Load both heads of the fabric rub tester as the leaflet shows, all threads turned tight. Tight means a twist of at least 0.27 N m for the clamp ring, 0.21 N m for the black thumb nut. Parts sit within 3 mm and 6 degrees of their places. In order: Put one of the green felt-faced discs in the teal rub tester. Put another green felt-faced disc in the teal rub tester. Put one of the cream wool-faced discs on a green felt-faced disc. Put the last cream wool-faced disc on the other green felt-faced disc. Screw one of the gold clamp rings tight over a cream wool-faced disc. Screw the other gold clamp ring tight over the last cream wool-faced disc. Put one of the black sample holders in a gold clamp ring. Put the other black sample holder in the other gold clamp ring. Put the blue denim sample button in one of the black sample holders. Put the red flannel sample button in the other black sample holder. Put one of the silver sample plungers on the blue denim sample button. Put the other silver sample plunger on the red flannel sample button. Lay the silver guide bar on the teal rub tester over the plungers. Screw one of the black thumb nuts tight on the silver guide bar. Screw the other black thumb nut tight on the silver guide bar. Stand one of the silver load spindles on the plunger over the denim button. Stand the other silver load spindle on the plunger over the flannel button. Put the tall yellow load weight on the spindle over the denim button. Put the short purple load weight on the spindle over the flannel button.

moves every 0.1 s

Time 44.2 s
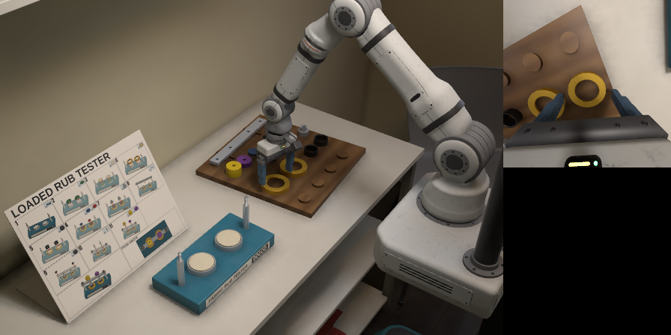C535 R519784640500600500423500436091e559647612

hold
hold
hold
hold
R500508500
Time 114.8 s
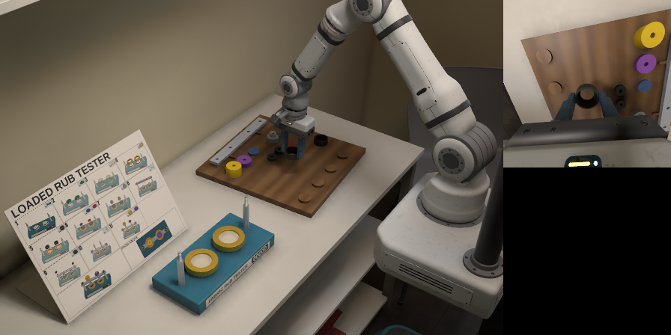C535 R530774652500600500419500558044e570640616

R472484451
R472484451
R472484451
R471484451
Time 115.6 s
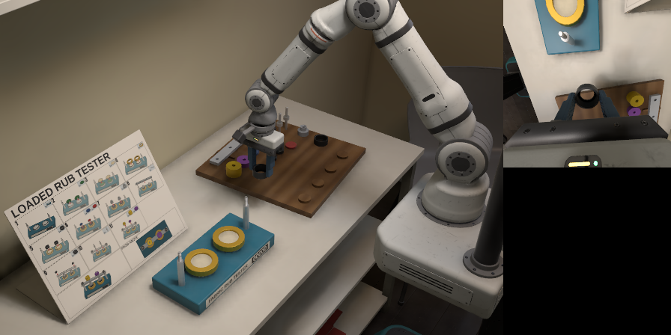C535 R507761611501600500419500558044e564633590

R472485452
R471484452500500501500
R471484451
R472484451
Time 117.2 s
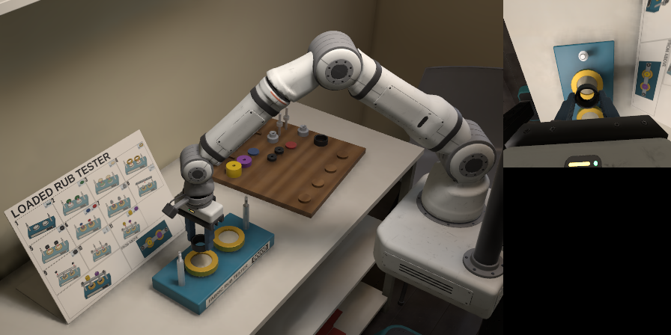C535 R472770551500600500419500558044e542652559

R501516500
hold
hold
hold
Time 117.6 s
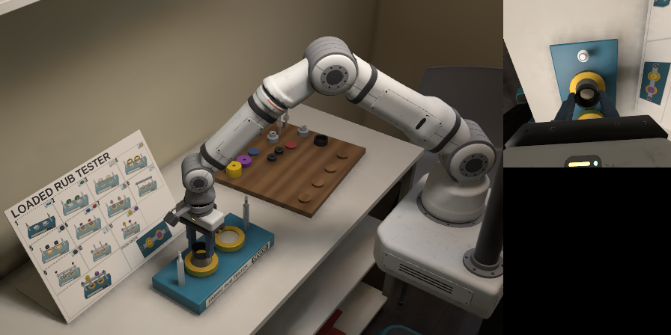C535 R472774551500600500419500558044e541654558

hold
R500508501
R500516501
R500517501
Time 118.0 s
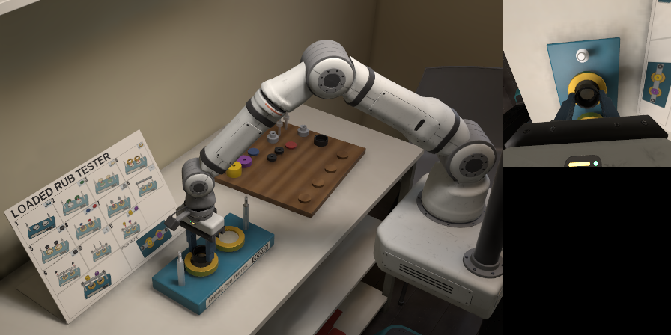C535 R472779551500600500419500558044e540656558

R500511500
R500505500
R500503500
hold
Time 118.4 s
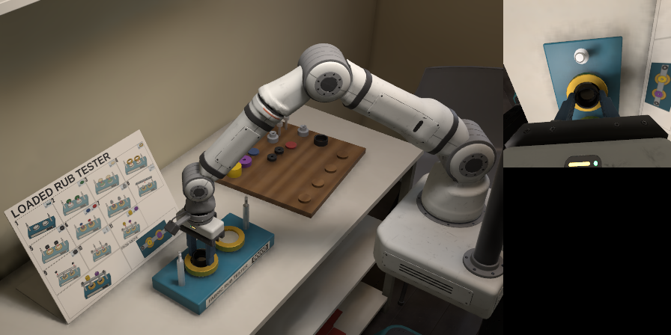C535 R472781551500600500419500558044e538658558

hold
R500500500500500500510
R500500500500500500509
hold
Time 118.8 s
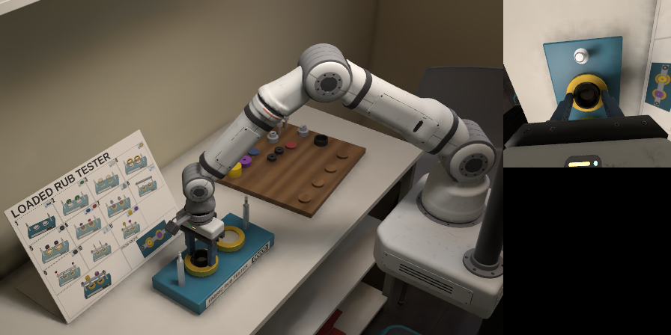C535 R472781551500600500419500558053e538658558

hold
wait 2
R500490500
R500479500500500500503
R500464500
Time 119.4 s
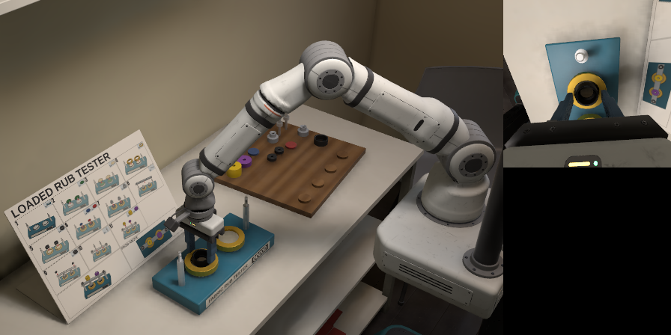C535 R472777551500600500419500558053e540656559

R501454501
R502447504
R506447511
R515460525
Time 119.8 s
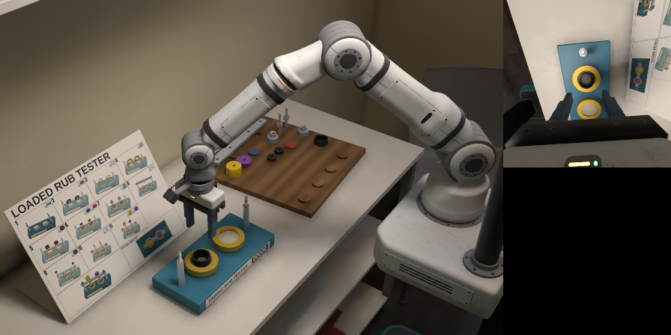C535 R473757553500600500419500558056e548645560

R523477539
R528494547
R529505549
R529510549
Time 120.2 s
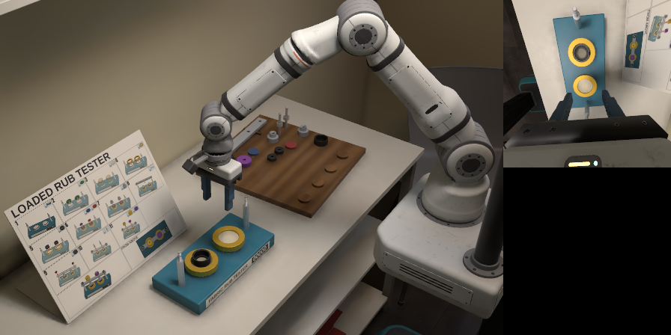C535 R484752571500600500419500558056e556636569

R529511550
R529510550
R529510550
R529510549
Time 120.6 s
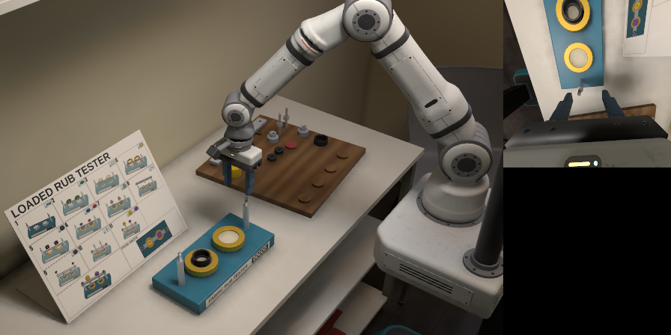C535 R495757591500600500419500558056e561633579

R530510550
R530510550
R530510550
R529510549
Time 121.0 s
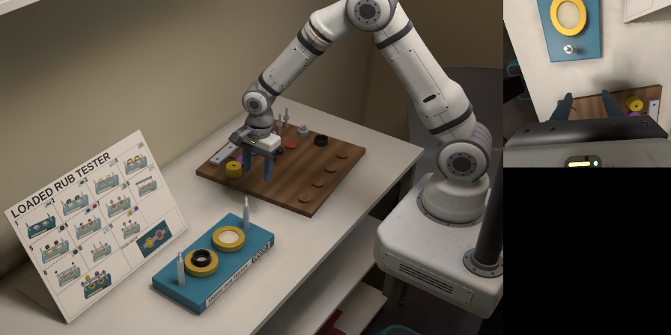C535 R507761612500600500419500558056e565633590

R529510549
R529510550
R529510550
R529511550
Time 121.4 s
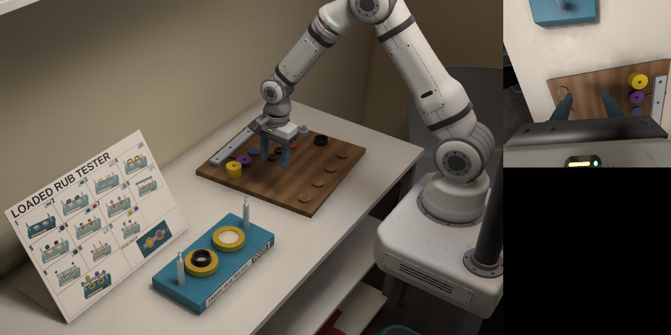C535 R519765632500600500419500558056e568634602

R530510549
R530510549
R529510550
R529510550
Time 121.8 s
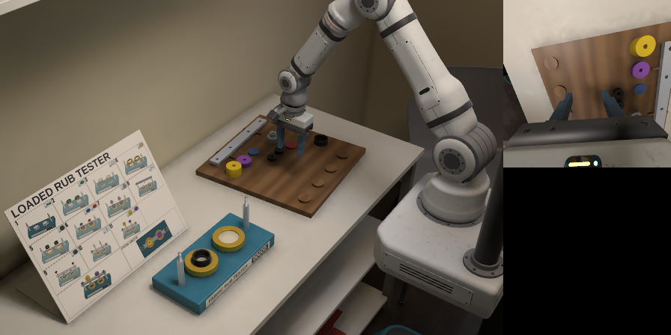C535 R531770653499600500419500558056e573638615

R529510550
R530510549
R530511549
R529511549
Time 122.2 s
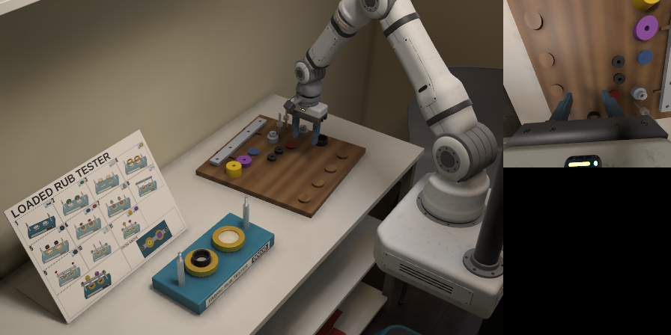C535 R543774674499600500419500558056e578643627

R529510550
R529510549
R527511544
R518515530
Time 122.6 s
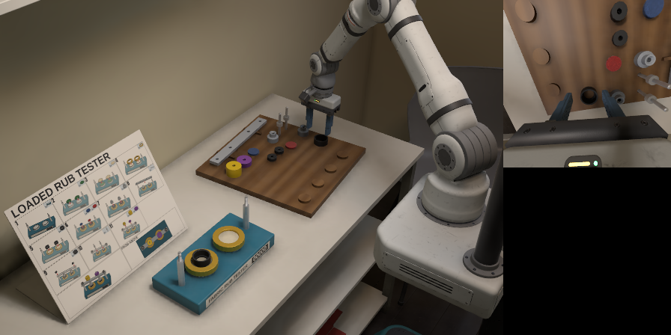C535 R554778694499600500419500558056e584651639

R509518515
R502513505
hold
hold
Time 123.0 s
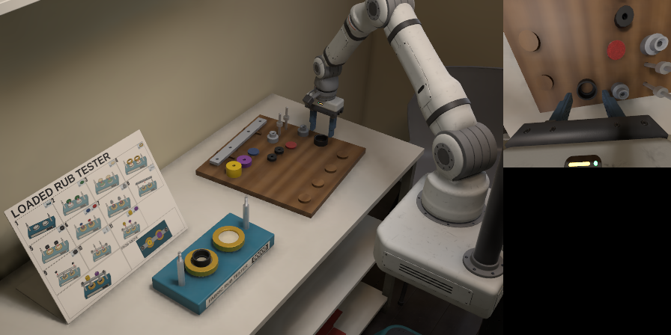C535 R557784698499600500419500558056e585656643

hold
hold
R500508499
R500516498
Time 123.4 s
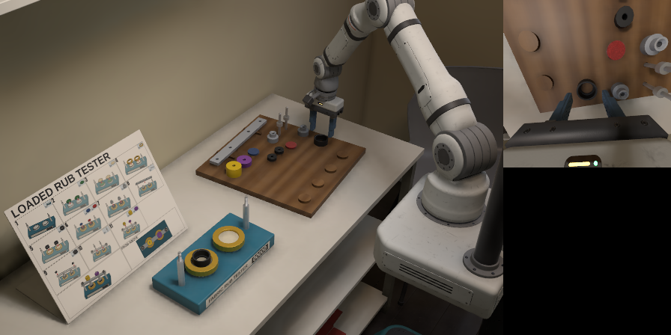C535 R556784697499600500419499558056e585656643

R499518499
R499513500
R500507500
R501504500
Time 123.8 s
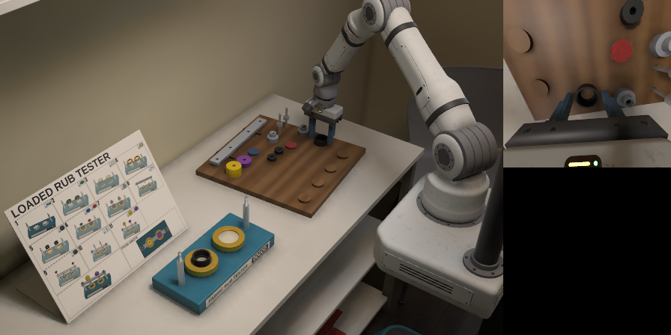C535 R556790697500600500419500558056e583660645

R500501500
hold
R500499500500500499479
hold
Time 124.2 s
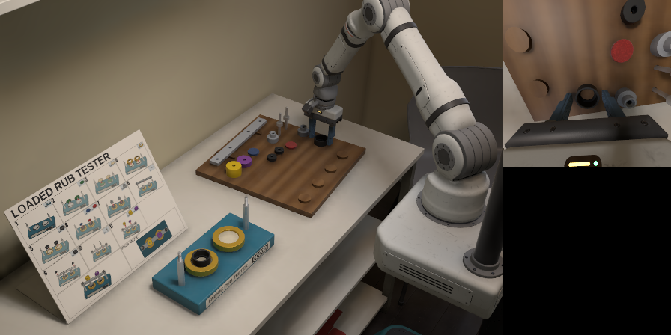C535 R556791697500600500419500558056e583660645

R500500500500500500500
hold
hold
hold
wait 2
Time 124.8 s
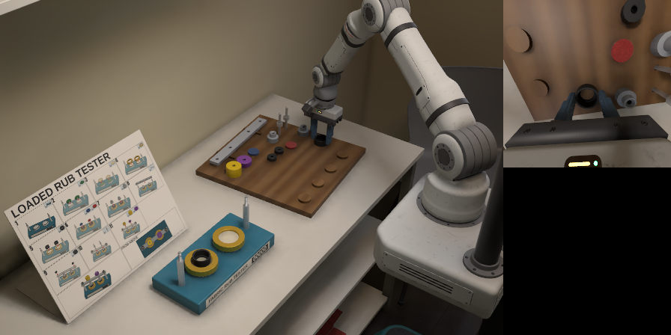C535 R556791697500600500419500559044e583660645

R500491500
R499482498
R492476486
R485476472
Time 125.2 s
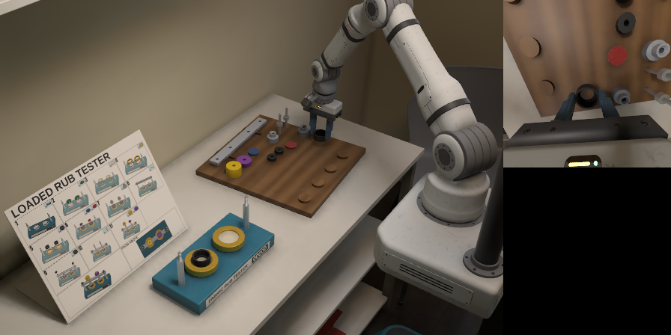C535 R554784694500600500419500558044e583656642

R478480460
R474483454
R473486452
R473486452
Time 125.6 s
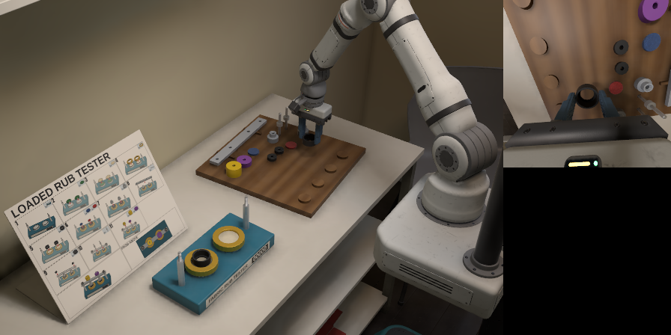C535 R544777675500600501419500559044e579646630

R473486451
R473485451
R473486452
R473486452
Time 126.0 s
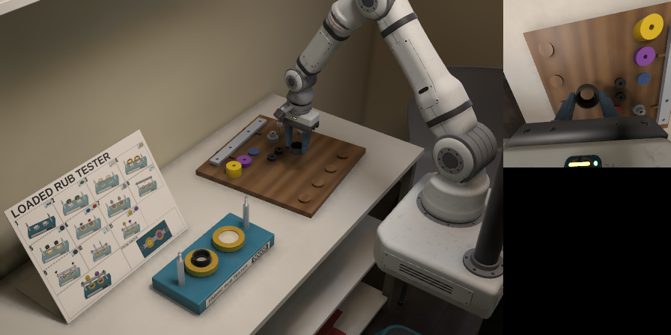C535 R533771655500600501419500559044e574639617

R473486452
R472485451
R473486451
R473486452
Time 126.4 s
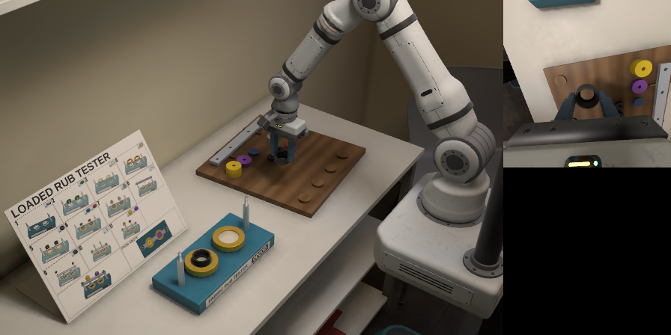C535 R522765635500600501419500559044e570634605

R473486452
R473486452
R472486451
R472486451
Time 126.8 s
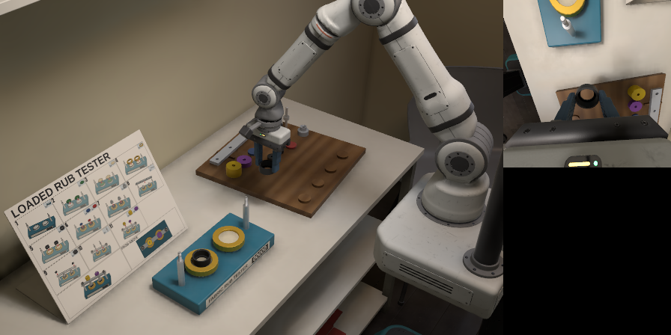C535 R511759615500600501419500559044e567631592

R473486452
R473486452
R473486452
R473486451
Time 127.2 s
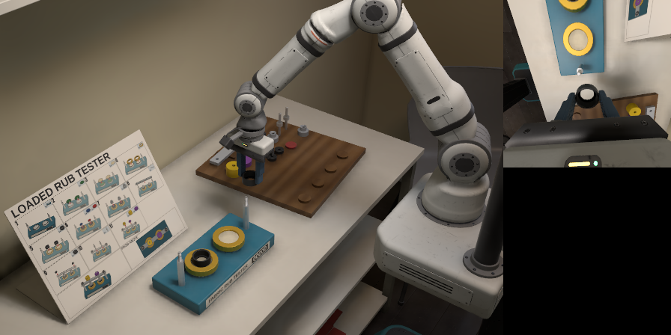C535 R501754597501600501419500559044e565630582

R473488451
R473493453499500501500
R476510458
R481528466
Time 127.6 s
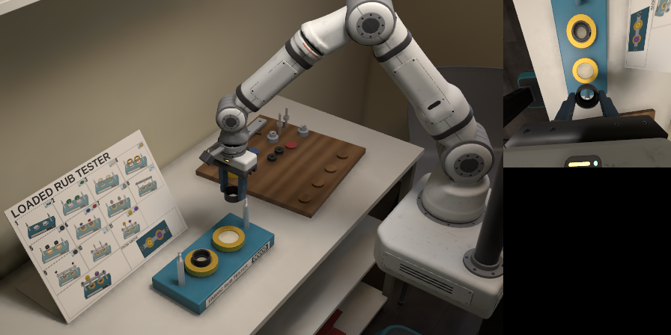C535 R490754576500600500419500559044e560633573

R489544480
R496548492
R500542499
R501530500
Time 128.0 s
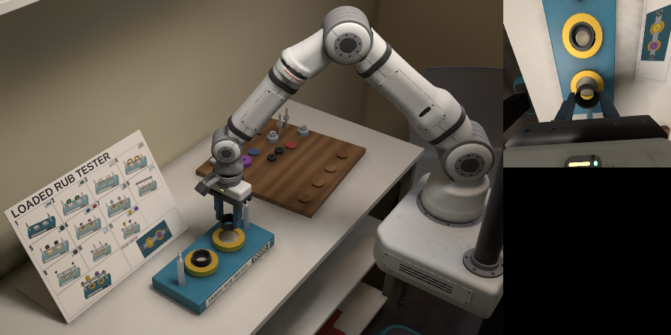C535 R488770573500600500419500559044e550643571

R501515500
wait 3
R500500500
hold
hold
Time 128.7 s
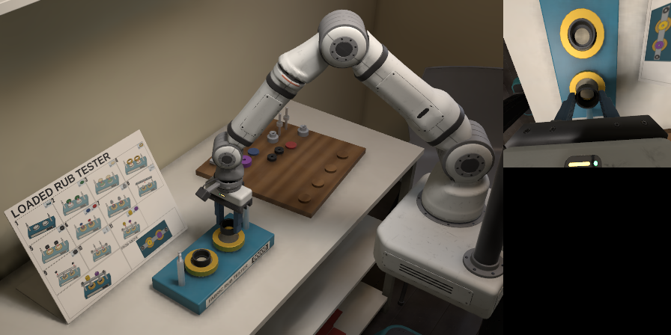C535 R488774573500600500419500559044e548645571

R499508500
R499515500
R499516500
R500510500
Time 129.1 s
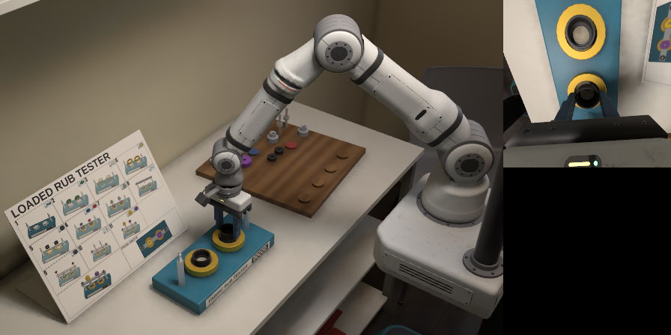C535 R488779573500600500419500559044e545648571

R501505500
R500503500
R500502500
hold
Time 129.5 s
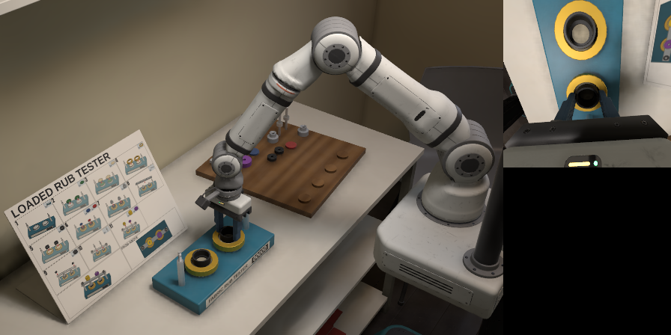C535 R488781573500600500419500559044e544649571

hold
R500500500500500500510
R500500500500500500509
hold
hold
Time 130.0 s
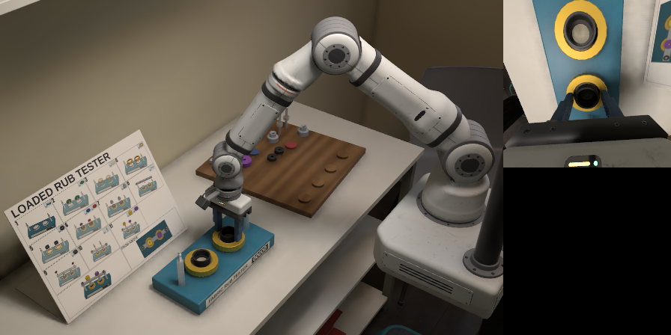C535 R488781573500600500419500559053e544649571

hold
hold
R500491500
R500480500500500500494
R500464500
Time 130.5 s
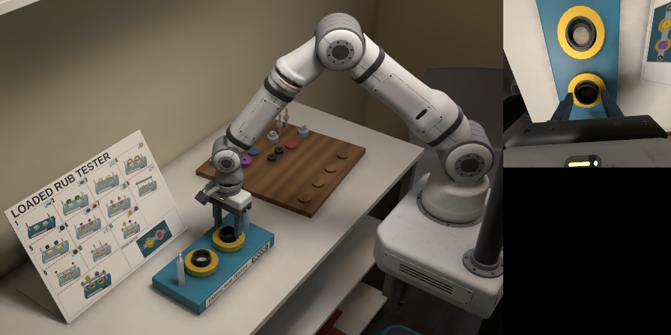C535 R488775573500600500419500559051e546647571

R501454502
R502451513
R504458527
R506477543
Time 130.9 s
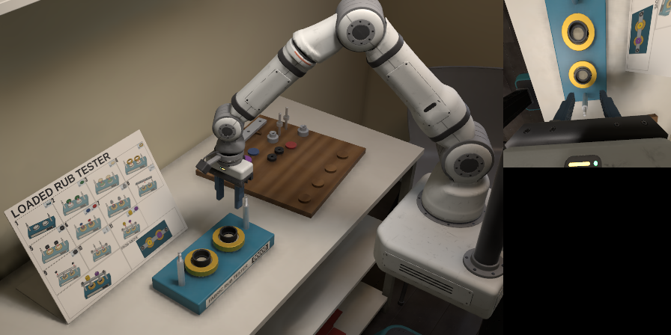C535 R489757580499600500419500558047e556637573

R508495553
R509507557
R509510558
R509510557
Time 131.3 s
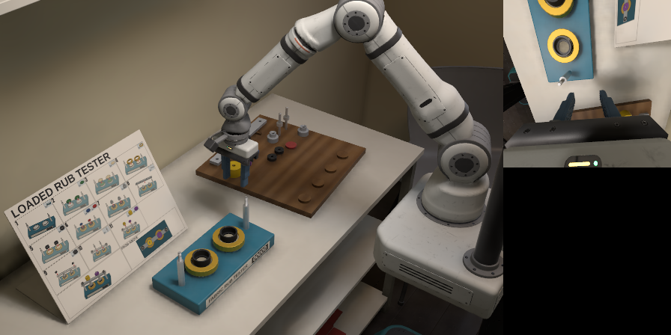C535 R492760603500600499419500559047e557637584

R509510557
R508510557
R508510558
R509511558
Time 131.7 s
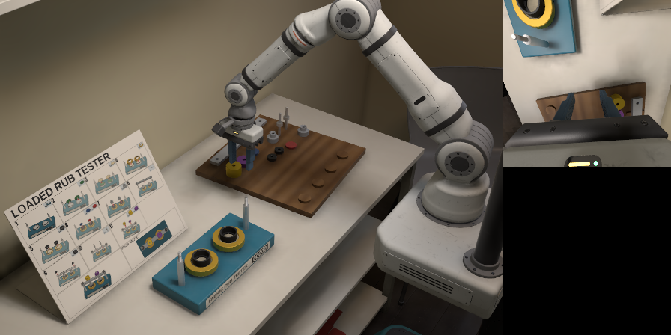C535 R495763624500600499419500559047e557641597

R509510557
R509510557
R509510557
R509510557501500500500
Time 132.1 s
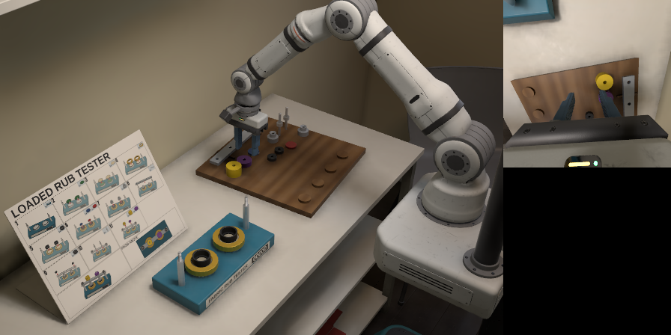C535 R499768651500600499419500559047e557648610

R508510557
R508510557
R509513556
R508522548
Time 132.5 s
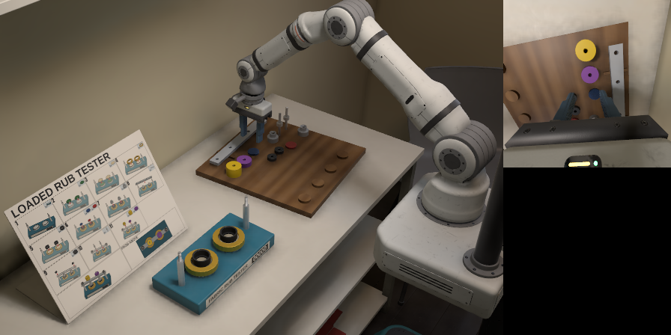C535 R502773674500600499419500558047e558658623

R506531537
R503532522
R501527509
R500515501
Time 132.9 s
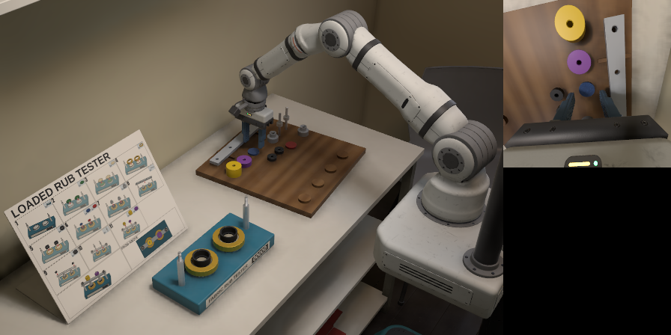C535 R503785682500600500419500558047e557670631

hold
R500500500
hold
hold
R500507499
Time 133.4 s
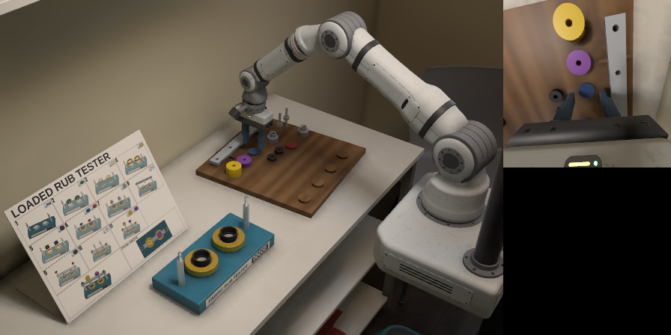C535 R503786682500600500419500558047e556670631

R500513499
R500514499
R500509500
R501505500
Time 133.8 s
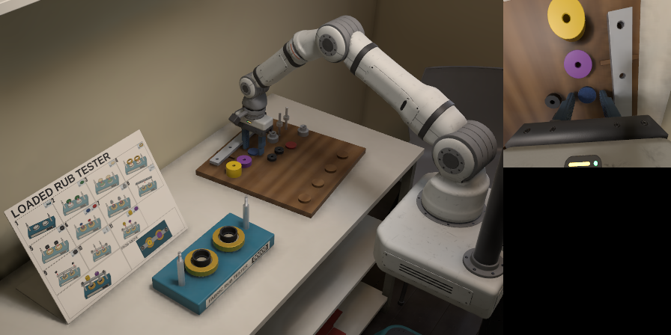C535 R503791682500600500419500558047e555673632

R501503500
R500501500
hold
R500499500500500500479
hold
